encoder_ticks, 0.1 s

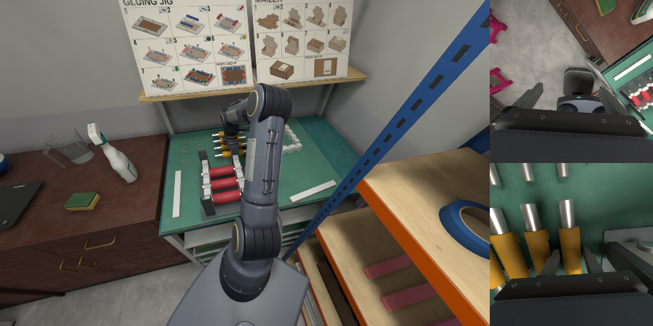R joints 48 26 8 87 -23 56 105, 383 -541 29, 0 0 -100, -70 71 0, 46. L joints -27 25 0 49 -19 114 20, 458 145 392, 0 0 -100, 0 -100 0, 110. Torso joints 477. Base. Head -58 49. Camera 14 -68 638, 35 -56 -75, -85 -53 0
2597,2341,2143,3036,1791,2687,3243,46,1739,2336,2044,2602,1827,3346,2277,110,477,0,0,2048,1389,2604

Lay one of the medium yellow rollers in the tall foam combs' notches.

2597,2341,2144,3036,1790,2687,3243,23,1739,2336,2044,2602,1827,3346,2277,110,477,0,0,2048,1391,2603
